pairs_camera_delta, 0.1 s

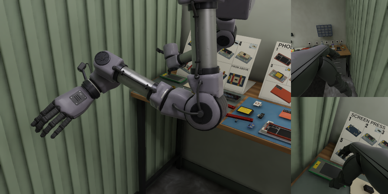R 165 -161 1776, -9 66 74, 64 -53 55, 81, tips 15 -1 124, 25 95 125, 5 95 125, -11 41 66, -27 37 59. L -281 71 937, -61 67 42, 41 -18 89, 96, tips 15 12 123, 26 -105 124, 5 -106 125, -16 -106 122, -40 -102 103. Base. Camera 1630, -1 -88 -47

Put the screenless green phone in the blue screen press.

R: position x=+0 y=+4 z=+11 rotation rx=+0.6 ry=-0.1 rz=+0.2 grip=-1 thumb thumb_x=+0 thumb_y=+0 thumb_z=+0 index index_x=+0 index_y=+0 index_z=+0 middle middle_x=+0 middle_y=+0 middle_z=+0 ring ring_x=+0 ring_y=+0 ring_z=+0 little little_x=+0 little_y=+1 little_z=-1 | L: position x=+0 y=+0 z=+0 | base forward=+0 left=+0 turn_left=+0.0
